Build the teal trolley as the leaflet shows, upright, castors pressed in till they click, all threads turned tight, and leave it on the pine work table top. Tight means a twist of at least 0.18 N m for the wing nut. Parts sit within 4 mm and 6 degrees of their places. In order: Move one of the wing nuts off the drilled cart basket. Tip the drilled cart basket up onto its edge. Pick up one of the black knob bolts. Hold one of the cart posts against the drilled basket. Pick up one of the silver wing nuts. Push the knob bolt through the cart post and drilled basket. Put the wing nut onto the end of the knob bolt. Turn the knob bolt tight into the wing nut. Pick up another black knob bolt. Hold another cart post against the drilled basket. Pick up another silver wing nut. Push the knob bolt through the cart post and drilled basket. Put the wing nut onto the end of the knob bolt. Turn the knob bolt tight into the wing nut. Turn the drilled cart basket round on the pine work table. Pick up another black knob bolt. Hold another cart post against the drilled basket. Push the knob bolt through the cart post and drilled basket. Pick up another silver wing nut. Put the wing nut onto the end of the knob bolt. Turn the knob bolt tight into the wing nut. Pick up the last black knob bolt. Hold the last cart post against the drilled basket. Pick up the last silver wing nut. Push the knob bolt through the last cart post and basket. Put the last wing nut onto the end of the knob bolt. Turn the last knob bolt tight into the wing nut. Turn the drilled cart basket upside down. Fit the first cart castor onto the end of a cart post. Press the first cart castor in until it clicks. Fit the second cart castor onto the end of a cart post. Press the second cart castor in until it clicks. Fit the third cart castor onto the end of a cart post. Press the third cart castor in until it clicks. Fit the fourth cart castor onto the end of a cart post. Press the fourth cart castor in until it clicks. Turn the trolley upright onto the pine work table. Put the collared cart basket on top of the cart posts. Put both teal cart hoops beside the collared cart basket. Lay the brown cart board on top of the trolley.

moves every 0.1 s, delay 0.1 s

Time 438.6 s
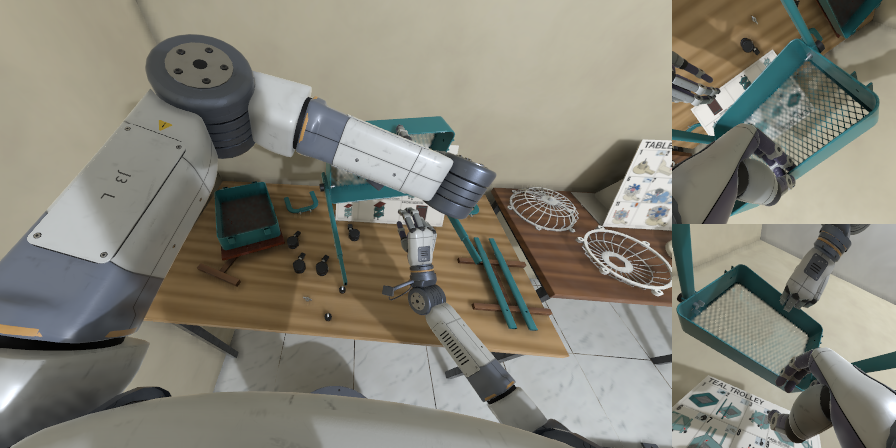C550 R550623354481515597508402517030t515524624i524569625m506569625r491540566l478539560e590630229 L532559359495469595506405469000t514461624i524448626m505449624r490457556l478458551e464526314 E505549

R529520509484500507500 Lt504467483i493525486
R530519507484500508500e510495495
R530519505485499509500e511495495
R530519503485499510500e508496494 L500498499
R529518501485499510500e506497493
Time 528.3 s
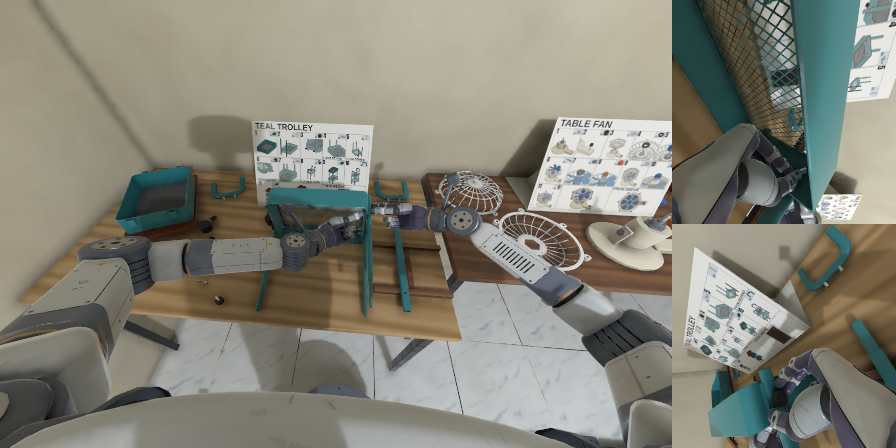C550 R528614357400501505504560580027t515526624i524567625m506568625r490541562l479539558e617598265 L517617355591476534504424435000t516461624i517447626m506456567r490459560l478460555e401591298 E505549

R499501500537501498500r500500502
R499501500536500498500r500500502
R499501500535500498500i500500501
R499502500536500499500r500500501
R499501500538500499500l501500500
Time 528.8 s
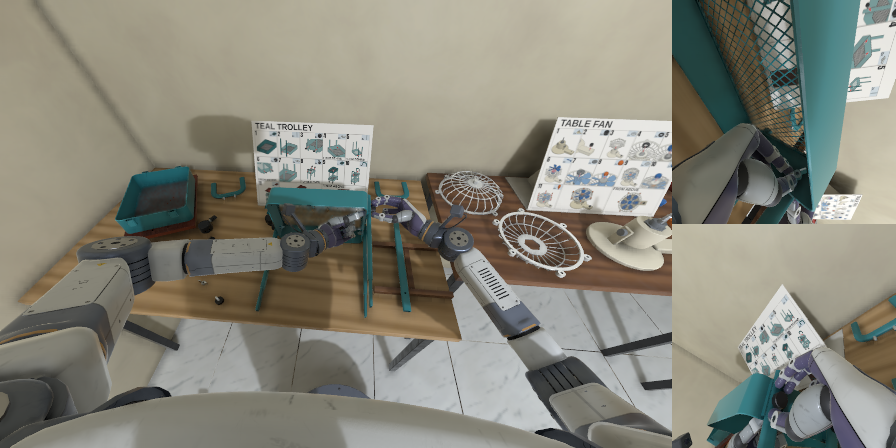C550 R528614357400501506506496600026t515526624i524567626m506568625r490541565l478539559e600620252 L517617355591476534504424435000t516461624i517447626m506456567r490459560l478460555e400591298 E505549

R499501499536500499500
R499501500532500498500
R499501500523500499500
R499500500510500500500
hold
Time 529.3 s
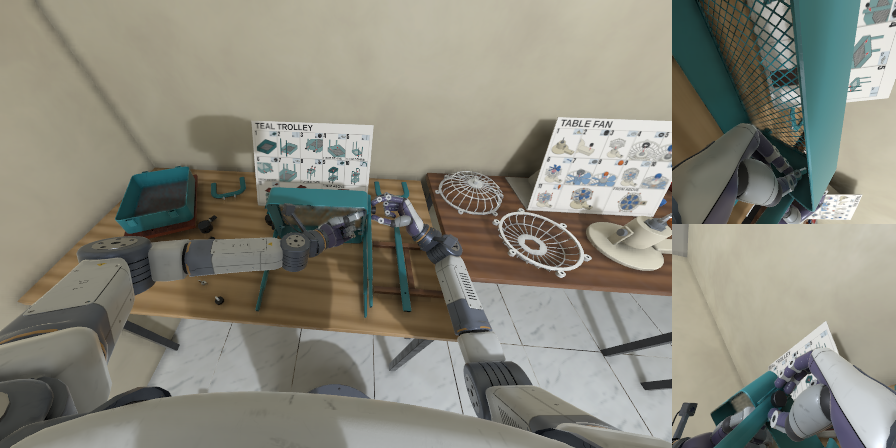C550 R528615357400500506505444583026t515526624i524567626m506567625r490541565l479539559e575630254 L517617355591476534504424435000t516461624i517447626m506456567r490459560l478460555e401591297 E505549

R500499500
R500499500500500500500
hold
Li500506498
Lt501494498i501507497l501500499
Lt500493498i501508497m500499499r499499499
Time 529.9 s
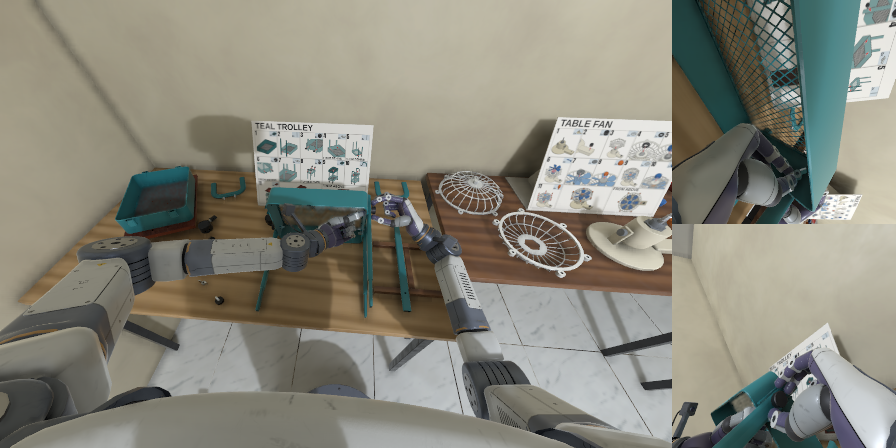C550 R528615357400500506505444583026t515526624i524567626m506567625r490541565l479539559e575630255 L517617355591476534504424435000t516461624i517447626m506456567r490459560l478460555e401591298 E505549

Ll500499499
Li501507498m500500498r500499498l500499499
Lm500500499
Lr500500499
hold
